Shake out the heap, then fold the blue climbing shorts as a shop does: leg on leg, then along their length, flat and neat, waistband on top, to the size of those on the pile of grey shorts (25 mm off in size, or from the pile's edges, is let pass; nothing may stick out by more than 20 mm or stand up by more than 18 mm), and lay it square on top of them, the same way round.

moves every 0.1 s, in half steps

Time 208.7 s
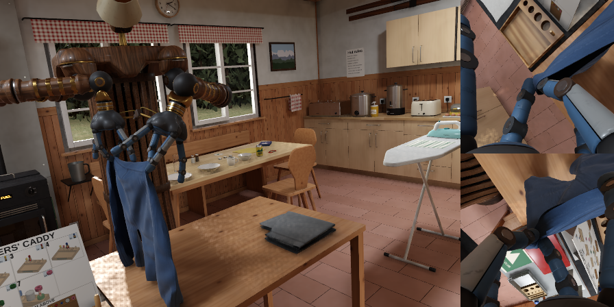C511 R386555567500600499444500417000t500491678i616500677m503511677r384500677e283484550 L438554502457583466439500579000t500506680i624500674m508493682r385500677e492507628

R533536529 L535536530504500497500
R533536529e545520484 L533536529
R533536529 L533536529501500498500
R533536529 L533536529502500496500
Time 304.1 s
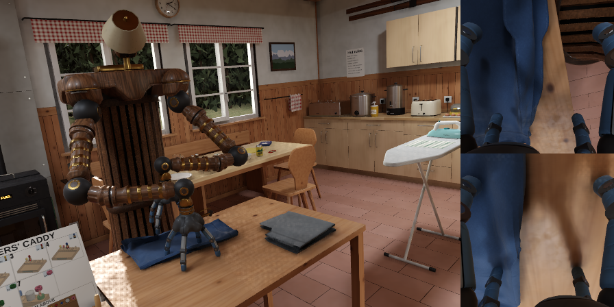C511 R448665573499600502481501402195t500390679i610500679m500610679r390500678e344585568 L417651631500600501407499538195t500610679i609500679m500390679r390500678e505590685

hold
hold
hold
L499516502
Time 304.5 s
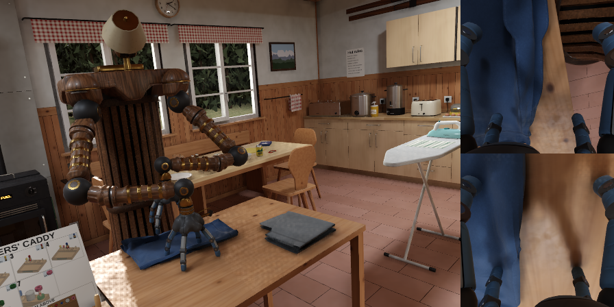C511 R448664573499600501481501402195t500390679i610500679m500610679r390500679e344585567 L417652631500600500407499538195t500610679i609500679m500390679r390500678e505590685

R497502501 L500532500
L500536500
L499534502
L499528502
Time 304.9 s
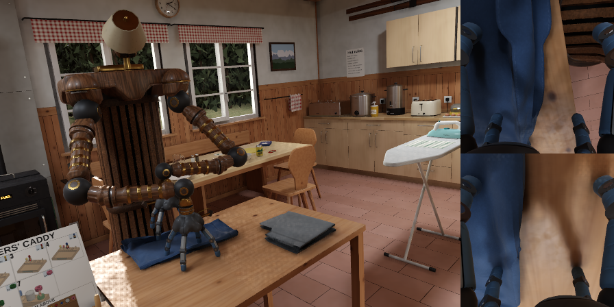C511 R448665573499600501481501402195t500390679i610500679m500610679r390500679e344585567 L417660631500600501407499538195t500610679i609500679m500390679r390500678e504591686

R499502502496500498500r500500499 L501520503
L499514502
L498508504
L494504513
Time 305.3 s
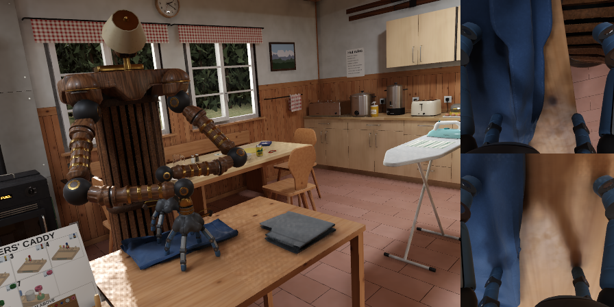C511 R448665573500600501481501402195t500390679i610500679m500610679r390500678e344585568 L417663632500600501407500538195t500610679i609500679m500390679r390500678e504592688

L489502523e503498504
Rt500501500 L488500530
Rr500500501 L489498528
L487498527
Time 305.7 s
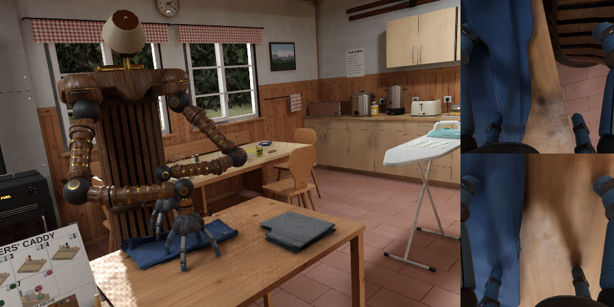C511 R448665573500600501481501402195t500390678i610500679m500610679r390500678e344585568 L414663638500600500407500538195t500610679i609500679m500390679r390500678e504592689

L487498527
L488500530
Rt500501501 L488500530
L486500529
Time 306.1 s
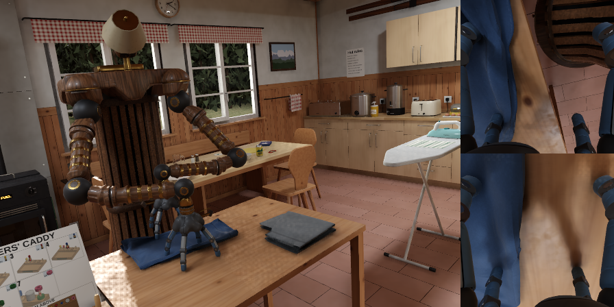C511 R448665573499600501481501402195t500390679i610500679m500610679r390500679e344585568 L412663644500600500407500538195t500610679i610500679m500390679r390500678e504593691

L487500527
R497502501 L487498527
L486498529
L488500530e502500501
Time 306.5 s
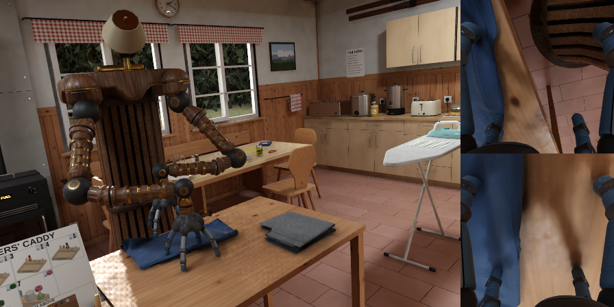C511 R448665573500600501481501402195t500390679i610500679m500610679r390500679e344585568 L409663650500600500407500538195t500610679i611499678m500390679r390500678e503594693

L489500528i499501501e503498499
L489500528
L486500529
Rr501500500 L487500527
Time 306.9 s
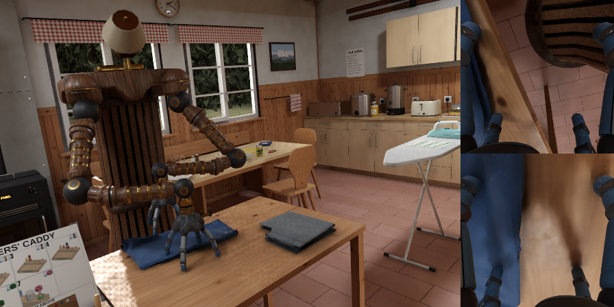C511 R448664573500600501481501402195t500390679i610500679m500610679r390500679e344585568 L406663656500600500407499538195t500610679i610500679m500390679r390500678e503595693

L489500528
L489498528
L488496525
Rt500501500 L491486518
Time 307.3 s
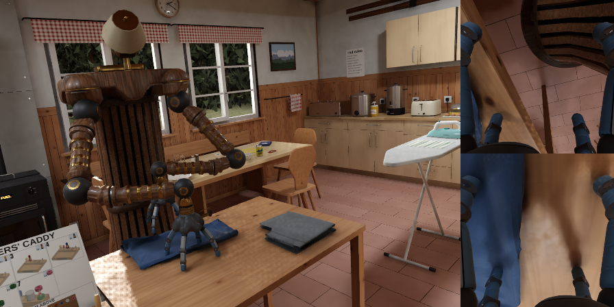C511 R448665573500600501481501402195t500390679i610500679m500610679r390500679e344585568 L404662661500600500407500538195t500610679i610500679m500390679r390500678e502596695

L493474510
L494456499
L494448493
L495464496
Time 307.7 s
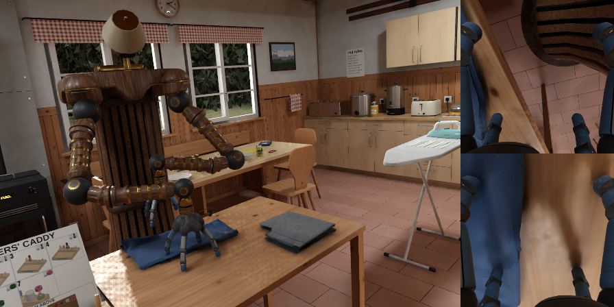C511 R448665573500600501481501402195t500390679i610500679m500610679r390500679e344585568 L403653661499600500407499538195t500610679i610500679m500390679r390500678e501596694

Rr500499500
hold
hold
L496498489
L491496476500498500500
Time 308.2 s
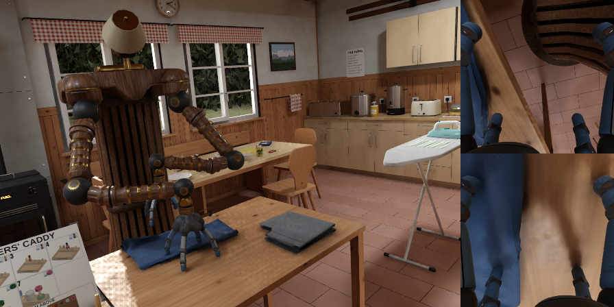C511 R448665573500600501481501402195t500390679i610500679m500610679r390500679e344585568 L403652660500600500407499538195t500610679i610500679m500390679r390500678e500597693

L488496461500496500500
L486496451e474512475
L483494448498496499500e472512471
L483494448498496499500
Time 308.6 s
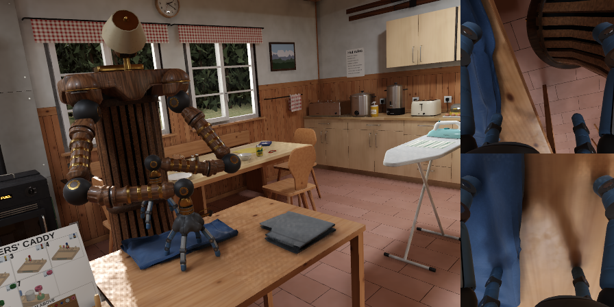C511 R448665573500600501481501402195t500390679i610500679m500610679r390500679e344585568 L400652649500600501406500535195t500610679i610500679m500390679r390500678e494600688

L483494448498496499500
L485494448498496499500e482494458
Rr501500501 L485494448498496499500e494480442
L485494447497496501500e490486451
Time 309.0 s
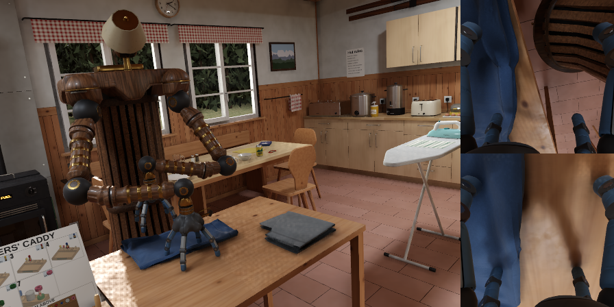C511 R448665573500600501481501402195t500390679i610500679m500610679r390500679e344585568 L397650637501600501405500532195t500610679i610500679m500390679r390500678e489600679

L484494446499496502500e481498466
Rt500501501 L483494448e476500471
L484494450497496501500e476498471
L486494451
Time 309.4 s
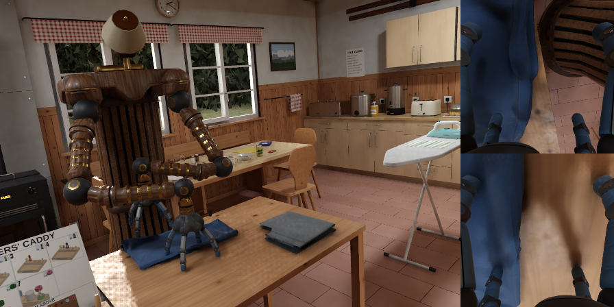C511 R448665573499600501481501402195t500390679i610500679m500610679r390500679e344585568 L393649625500600501404500530195t500610679i610500679m500390679r390500678e483600671

L488494459498498499500
L491496472498498499500
Rr501500500 L495498487497498501500
hold
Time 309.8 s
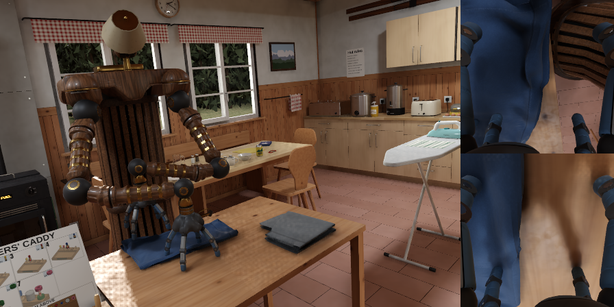C511 R447665573500600501480501402195t500390679i610500679m500610679r391500679e344585568 L391649618500600501404500528195t500610679i610500679m500390679r390500678e480599667

hold
hold
R499502502498500499500 L522510519
L542520538e546498544
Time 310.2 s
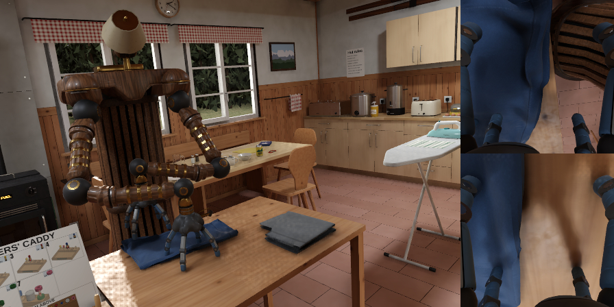C511 R447665572500600501480501402195t500390679i610500679m500610679r391500679e344585568 L393649620500600500404500528195t500610679i610500679m500390679r390500678e482600670

Rr500500499 L547524542
Rt500502500 L541524535
L528524524
L519526516
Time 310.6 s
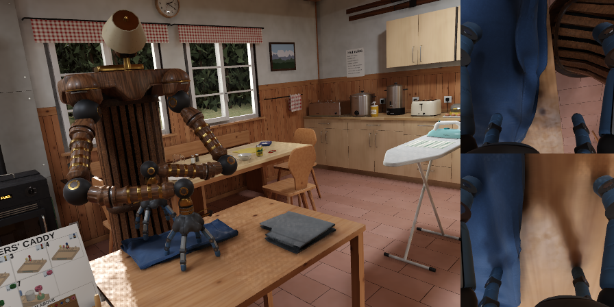C511 R448665573500600501480501402195t500391679i610500679m500610679r390500678e344585568 L402655627500600499404500528195t500610679i610500679m500390679r390500678e490599679

Rt500501500r500500501 L510530507
L504534502
L500530500e502498501
Rr501499501 L499522502
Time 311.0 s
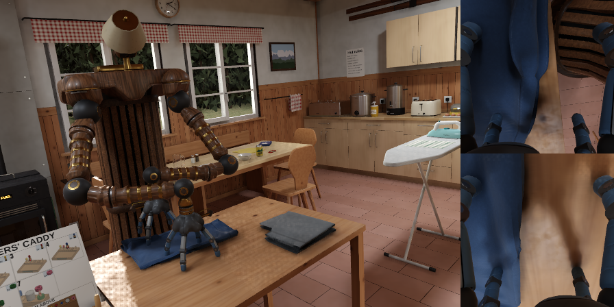C511 R448665573500600501480501402195t500390678i610500679m500610679r390500679e344585568 L403662628500600500404500528195t500610679i610500679m500390679r390500678e491599681

L494512508
L488502521
Rt500501501 L479498534
L475500543
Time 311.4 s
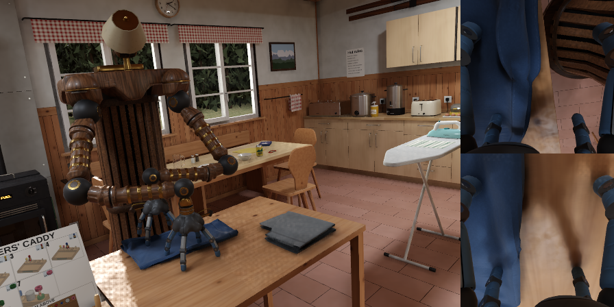C511 R448665573499600501481501402195t500390678i610500679m500610679r390500679e344585568 L401664632500600500404500528195t500610679i610500679m500390679r390500678e491600683

L474500545
L472498544e494506504
L474500541
L478500538
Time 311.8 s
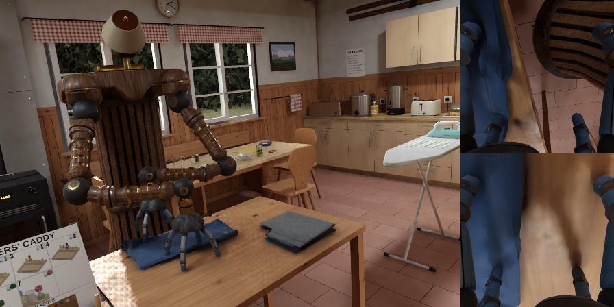C511 R448665573499600501481501402195t500390679i610500679m500610679r390500679e344585568 L395664641500600499404500528195t500610679i610500679m500390679r390500678e489602684

L479500539
L480500537
L479498534
L482498529
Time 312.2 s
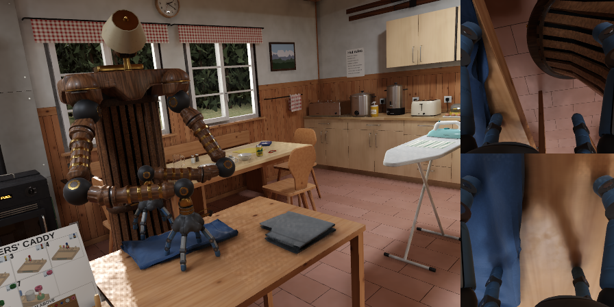C511 R448665573499600501481501402195t500390679i610500679m500610679r390500679e344585568 L390664649500600500404500528195t500610679i610500679m500390679r390500678e487604686

L487500523
L490498515
L495482506
L496464500
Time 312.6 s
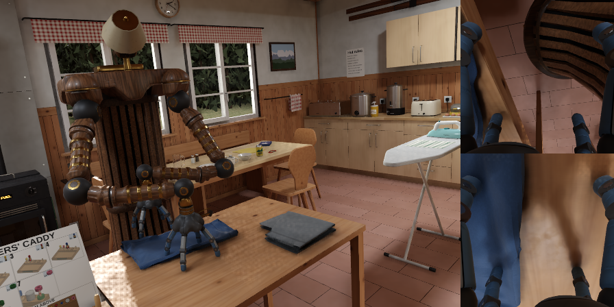C511 R448665573499600501481501402195t500390679i610500679m500610679r390500679e344585568 L388662652500600500404500528195t500610679i610500679m500390679r390500678e485605686

L495456497e491502487
L493460497e489502486
L495474487
Rt500501500 L496488476
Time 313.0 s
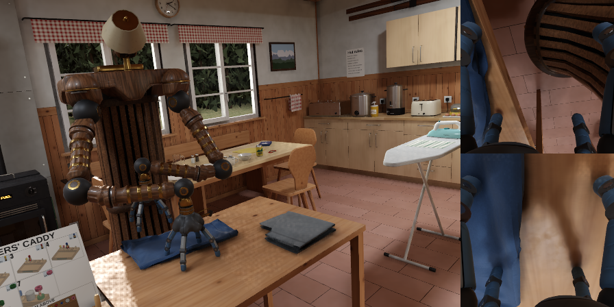C511 R448665573499600501481501402195t500390679i610500679m500610679r390500679e344585568 L387654650500600500404500528195t500610679i610500679m500390679r390500678e483606684

Rr500500499 L500496462
L504498449
L508498435
L513498426e493492472
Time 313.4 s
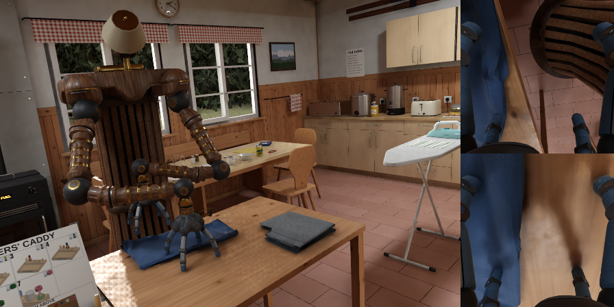C511 R448665573500600501481501402195t500390679i610500679m500610679r390500678e344585568 L388653639500600500404500528195t500610679i610500679m500390679r390500678e480606681

L513498422e496488467
Rr500500501 L515498421e496486467
L516498424e498484468
L517498431e499484469
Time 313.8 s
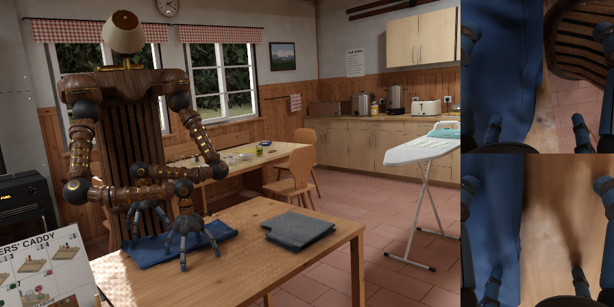C511 R448665573500600501480501402195t500390679i610500679m500610679r390500679e344585568 L391653621500600501404500528195t500610679i610500679m500390679r390500678e478603673

Rt500501501 L516498439e502486472
L516502448e504486478
L515520459e503490488
L514538467e502496496
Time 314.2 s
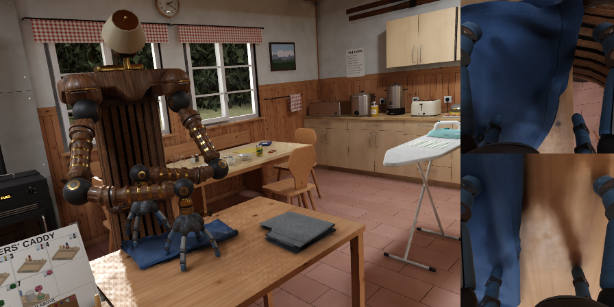C511 R448665573499600501480501402195t500390679i610500679m500610679r390500679e344585568 L395655609500600501404500528195t500610679i610500679m500390679r390500678e478601668

L512546475e502502501
L508542484e500504504
L501526498
L493508510
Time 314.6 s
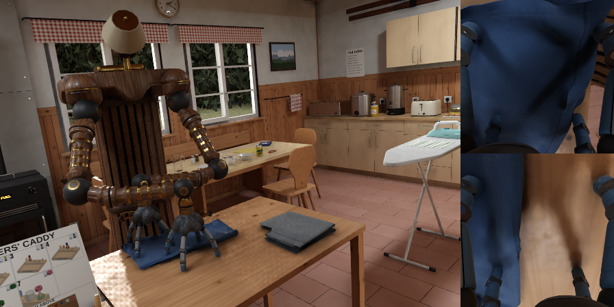C511 R448665573499600501480501402195t500390679i610500679m500610679r390500679e344585568 L396664605500600500404500528195t500610679i610500679m500390679r390500678e478601669

L486500520
L482498529
L478498536
Rt500501500 L474500541e494508508
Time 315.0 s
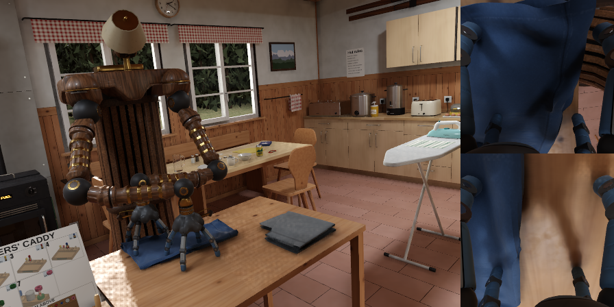C511 R448665573500600501480501402195t500390679i610500679m500610679r390500679e344585568 L393664610500600500404500528195t500610679i610500679m500390679r390500678e476603671

L471500544e492506507
L471500544e489508510
L474498541e489510510
L475498539e489510508
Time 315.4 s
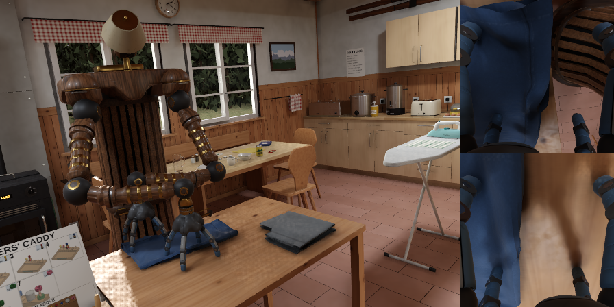C511 R447665573499600501480501402195t500390679i610500679m500610679r390500679e344585568 L387664619500600500404500528195t500610679i610500679m500390679r390500678e474605674

L477500535
L477500535
L476500537
L475500539
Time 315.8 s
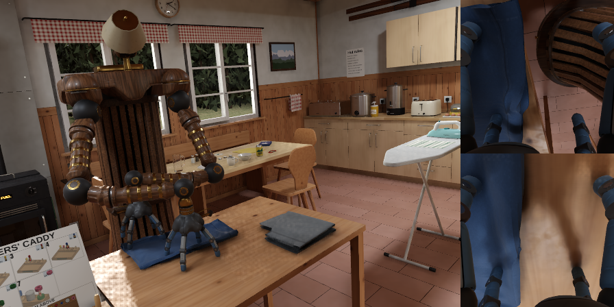C511 R448665573499600501480501402195t500390679i610500679m500610679r390500679e344585568 L381664627500600500404500528195t500610679i610500679m500390679r390500678e471608676

L475498539e491506505
L475498539
L476500537
Rr500499500 L477500534
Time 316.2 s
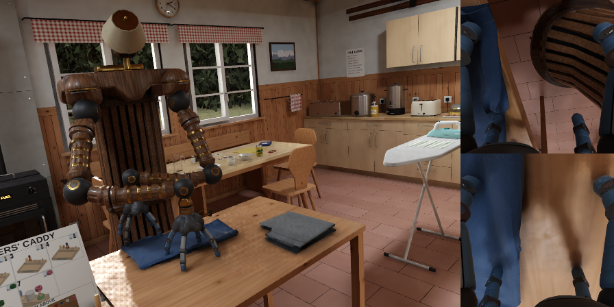C511 R448665573499600501480501402195t500390679i610500679m500610679r390500679e344585568 L376664635500600500404500528195t500610679i610500679m500390679r390500678e469610678

L481500531
L483500527
L488500521
L490496515
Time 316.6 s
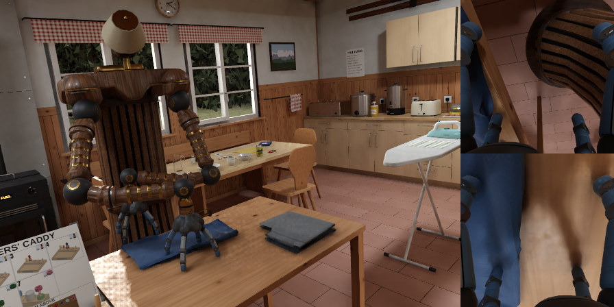C511 R447665573499600501480501402195t500390679i610500679m500610679r390500679e344585568 L372664641500600500404500528195t500610679i610500679m500390678r390500678e466611680

L495484511
L498470508e497498492
L499456506e497496488
L500448504
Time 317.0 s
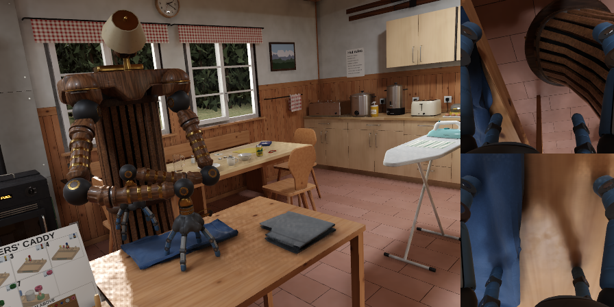C511 R448665573499600501480501402195t500390679i610500679m500610679r390500679e344585568 L371658642500600500404500528195t500610679i610500679m500390678r390500678e465611678

L501466503
hold
hold
hold
hold
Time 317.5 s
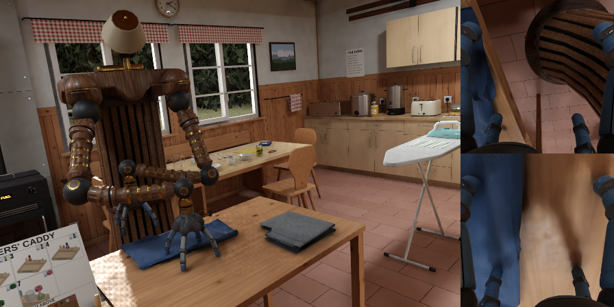C511 R448665573499600501480501402195t500390679i610500679m500610679r390500679e344585568 L371653642500600500404500528195t500610679i610500679m500390678r390500678e464611678

L505492494
Rr500500499 L512484484
L518478471
L524474463e513486477
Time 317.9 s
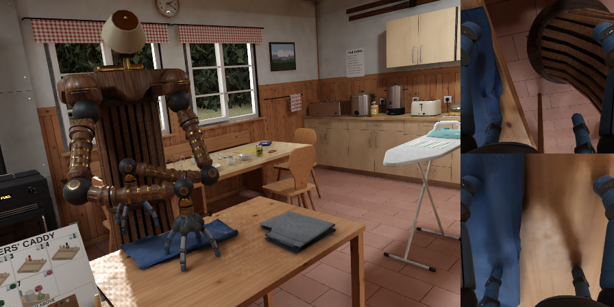C511 R447665573500600501480501402195t500390679i610500679m500610679r390500678e344585568 L374650638500600500404500528195t500610679i610500679m500390678r390500678e465611677

L527476457e526474464
Rt500502501r500500501 L528482456e536462453
L526486455e538456447
L524488454e537454449
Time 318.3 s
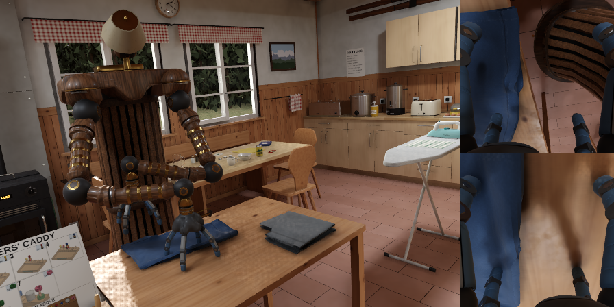C511 R448665573500600501480501402195t500390679i610500679m500610679r390500678e344585568 L380646628500600500404500528195t500610679i610500679m500390678r390500678e472603667

L524490454e528464465
L522490453e517478479
L519494460e510486487
L514498471e509490491
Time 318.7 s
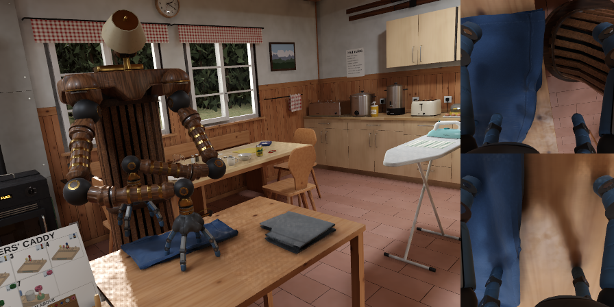C511 R448665573500600501480501402195t500390679i610500679m500610679r390500679e344585568 L384645618500600500404500528195t500610679i610500679m500390678r390500678e476598661

L507498486
Rt500501500
hold
L500500504
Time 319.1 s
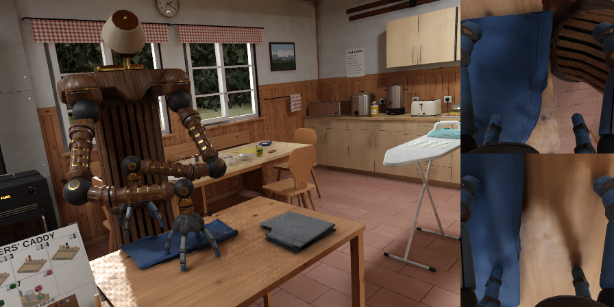C511 R448665573500600501480501402195t500390679i610500679m500610679r390500679e344585568 L385644616500600500404500528195t500610679i610500679m500390678r390500678e476597660

L503500504
L516496508500502500500e525482494
L532492513500504500500e548464492
L551490518500506500500e562468509
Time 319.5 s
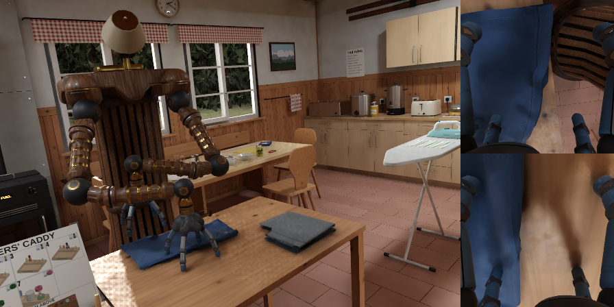C511 R447665573500600501480501402195t500390679i610500679m500610679r390500679e344585568 L389644617500600500404500529195t500610679i610500679m500390678r390500678e481593660

L567488523500506500500e568474525
L573486524500506500500e579454520
L573486524500508500500e582444519
L573486524503508499500e573456532
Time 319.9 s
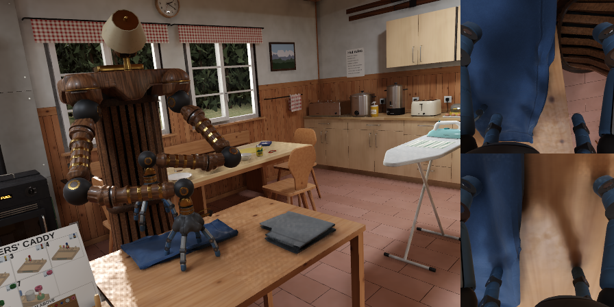C511 R448665573499600501480501402195t500390679i610500679m500610679r390500679e344585568 L404641622500600499406500535195t500610679i610500679m500390678r390500678e498584665

L573488524503508499500e564468543
Rr501500500 L573488524503508499500e561470549
L573488524503506499500e560468551
L572488521500506500500e557466553
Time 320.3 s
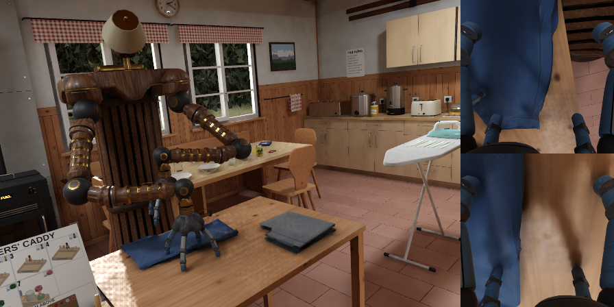C511 R448665573499600501480501402195t500390679i610500679m500610679r390500679e344585568 L420639627500600500408500540195t500610679i610500679m500390678r390500678e512577676

L572490521500508500500e553464556
L574492522501508498500e550462557
L571492523501508498500e548460558
L572492521501510498500e545458559
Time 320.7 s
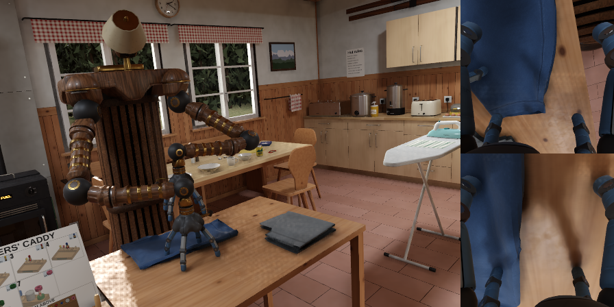C511 R448665573499600501481501402195t500390679i610500679m500610679r390500679e344585568 L437637631500600499411500546195t500610679i610500679m500390678r390500678e523569689

Rt500501501 L572492521501512498500e542456560
L572492521502510501500e539454563
Rr501499501 L572492521502510501500
L572492521501510498500e527466568
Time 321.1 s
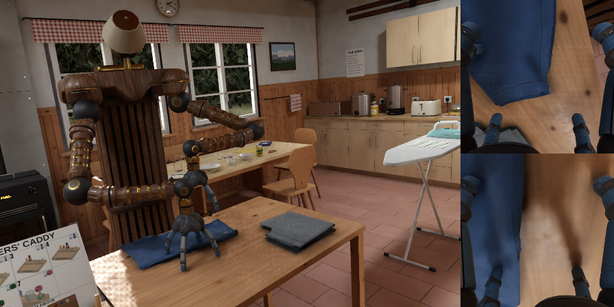C511 R448665573500600501481501402195t500390679i610500679m500610679r390500679e344585568 L453635636499600500415500553195t500610679i610500679m500390678r390500678e532559704

L572492521501510498500e519476571
L572492521501512498500
L572494521500512500500
L573494519500510500500
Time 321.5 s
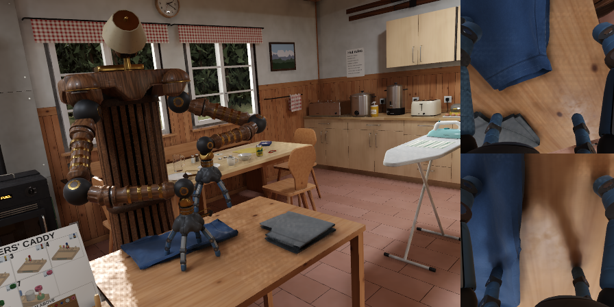C511 R448665573499600501481501402195t500391679i610500679m500610679r390500679e344585568 L470634640500600500421500561195t500610679i610500679m500390678r390500678e536552720

L573494519501510498500
L570494520501510498500e512454550
L571494518500510500500e508454548
L571494518500510500500e506458547
